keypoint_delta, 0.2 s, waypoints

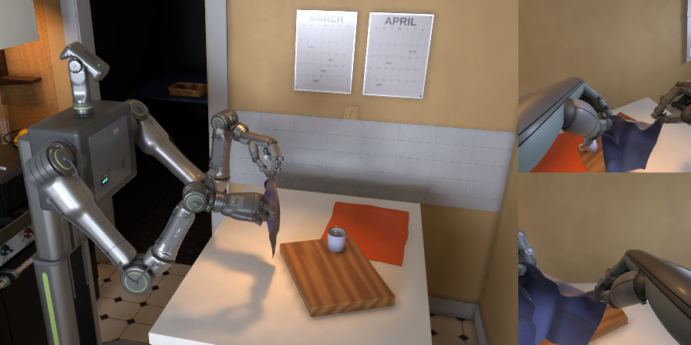R 33 763 1463, 57 66 50, 82 -37 -44, 0, tips 17 47 149, 30 59 149, 8 61 150, -12 51 66, -26 50 60. L 43 684 1608, 29 86 -42, -90 39 20, 0, tips 18 -48 147, 27 -66 148, 7 -65 148, -12 -51 67, -26 -50 60. Camera 1992, 0 39 92, 100 -1 0

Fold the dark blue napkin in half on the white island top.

R481501497480517493482517497t503518494i497491496m499491496r500500501l501500500 L481525505480505503477505495t501488496i499504499m500505497r500500500l501501500
